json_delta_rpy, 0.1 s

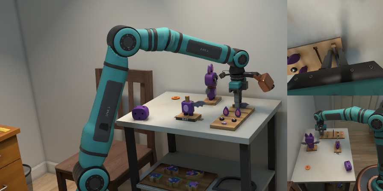R 543 -564 33, 0 1 -100, 98 -22 0, 20. Camera -1239 -808 642, 89 36 -28, 35 -93 -10

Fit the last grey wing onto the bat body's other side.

{}
